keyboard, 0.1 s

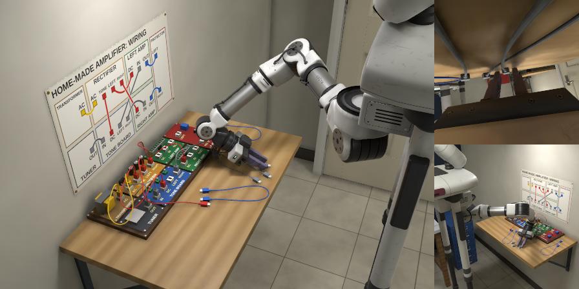R 124 942 1172, 81 58 -9, 11 0 99, 25. Base. Camera 959, -2 59 81, 100 3 0

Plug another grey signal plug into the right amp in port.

> x25
